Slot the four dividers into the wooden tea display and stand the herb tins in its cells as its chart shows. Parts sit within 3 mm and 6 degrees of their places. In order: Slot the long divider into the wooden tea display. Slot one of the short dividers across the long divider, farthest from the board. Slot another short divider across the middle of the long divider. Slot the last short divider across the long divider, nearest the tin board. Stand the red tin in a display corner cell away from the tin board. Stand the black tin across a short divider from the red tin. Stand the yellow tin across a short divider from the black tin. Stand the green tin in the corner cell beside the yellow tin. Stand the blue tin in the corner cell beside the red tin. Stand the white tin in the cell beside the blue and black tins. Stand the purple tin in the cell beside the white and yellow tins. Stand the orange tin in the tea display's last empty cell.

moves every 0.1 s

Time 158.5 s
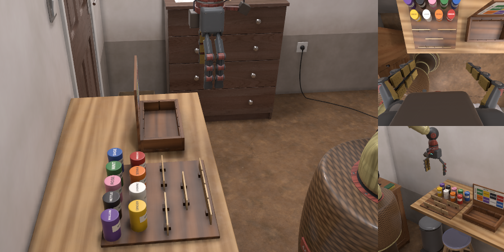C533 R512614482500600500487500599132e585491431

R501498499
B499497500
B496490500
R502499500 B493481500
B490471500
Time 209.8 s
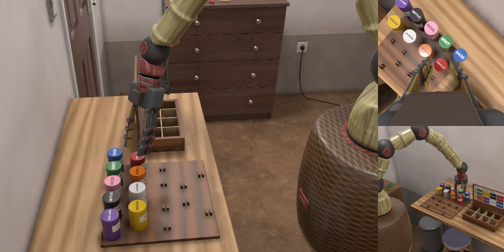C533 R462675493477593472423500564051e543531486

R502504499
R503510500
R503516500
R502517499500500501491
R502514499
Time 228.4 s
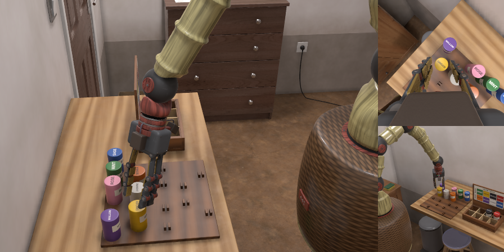C533 R468674441477594473423500563051e546525458

hold
hold
hold
R501498502
hold
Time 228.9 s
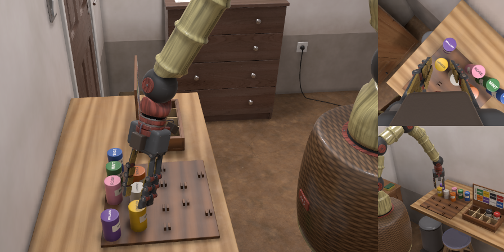C533 R468674441477594473423500563051e545525458

R501499502
hold
hold
R501498500
R501501500
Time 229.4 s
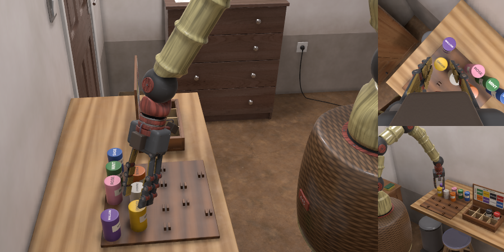C533 R468675441477593473423500563051e545525458

R501507500
R501513500499500500500
R501517500
R501516501500500500491
R502512501
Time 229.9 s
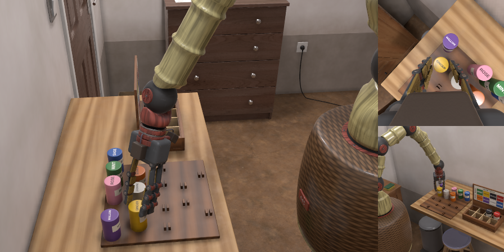C533 R468682441478593472423500563051e542530458

R501505500
hold
hold
hold
hold
hold
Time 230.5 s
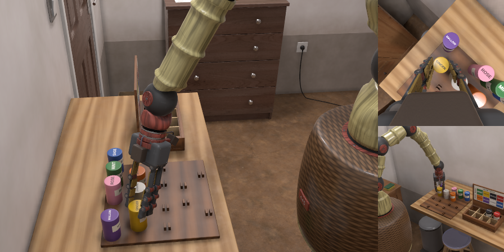C533 R468684441478593472423500563044e542532458

R501488501
R501476501
R500459501
R502450503
R503447514
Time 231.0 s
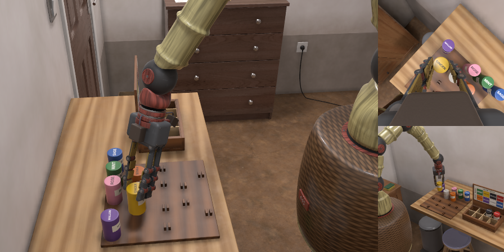C533 R468667442477593472423500563044e548522458

R506453527500501500500
R508467542
R509480552
R510494558
R510500559500500500500
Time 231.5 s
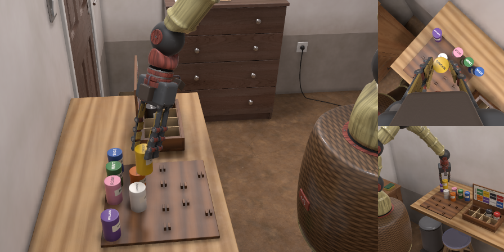C533 R472655465477593472423500564044e558513468

R511505558
R512505557
R512505557
R511505557
R509505557
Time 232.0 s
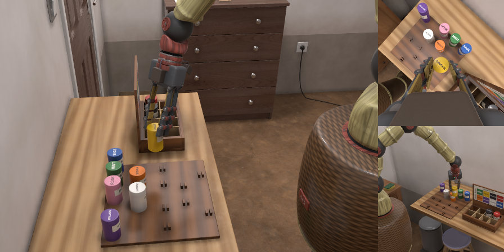C533 R478658495477593472423500564044e559517483

R506506557
R502505557501501501500
R499506556
R495505556
R491505555
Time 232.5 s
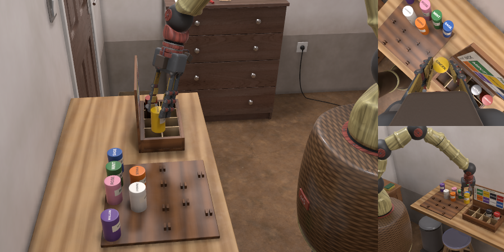C533 R477662525476593472423499564044e557525499

R488505555
R487506553
R488508548
R490510539
R494512522
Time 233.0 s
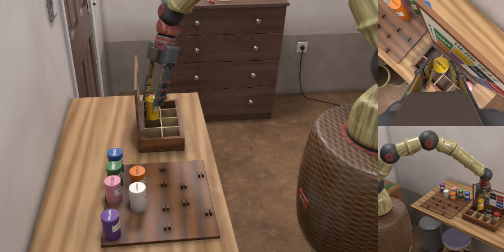C533 R471667550476593472423500564044e551538513

R498511508
R501506499
R501500498
hold
hold
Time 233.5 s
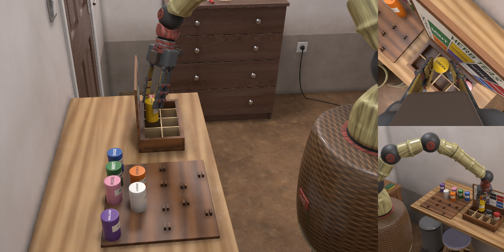C533 R470670551476593473424499564044e550541515

hold
hold
hold
R502497498
hold
hold
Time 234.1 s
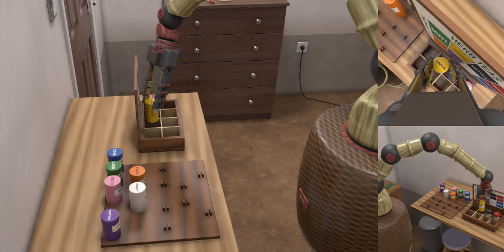C533 R470670551476593473424499564044e550541515

R501498499
hold
R501503499
R501512498501499500500
R501521497
R501525498
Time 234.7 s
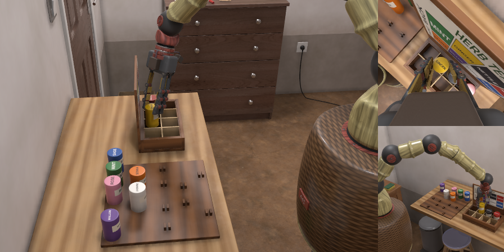C533 R470676550476593473423499564044e549544516

R502521499
R502513500
R501505500
R502502499
R502502498500500500507
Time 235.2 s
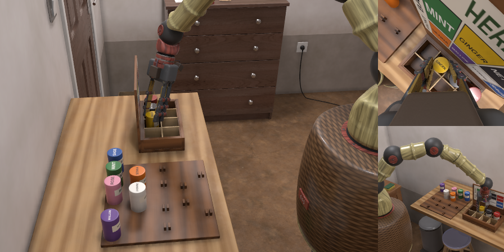C533 R470683550476593473423499564044e547549517

hold
hold
hold
hold
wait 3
R501488499
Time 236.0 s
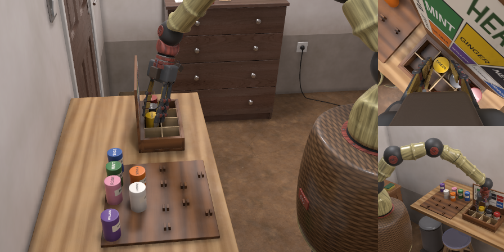C533 R470683550476593473423499564051e547549517

R502478497
R507468486
R515468470499499500500
R520475457
R522485451499498500500
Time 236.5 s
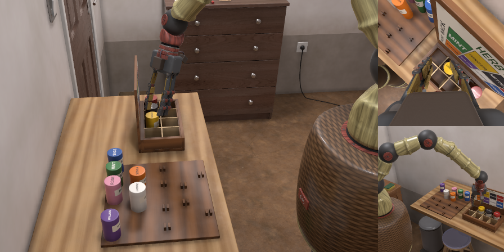C533 R475671540476593473423498563051e553536510

R520492447499498500500
R516494447498498500500
R506495445498498500500
R495495445498497500500
R481495449
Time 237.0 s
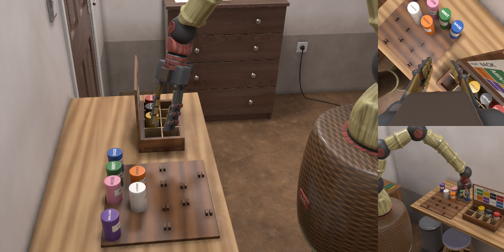C533 R479668512476593471421499561051e555526496

R470495454498498500500
R461495460498498501500
R458496464498498501500
R457499466499498501500
R457501467499498501500
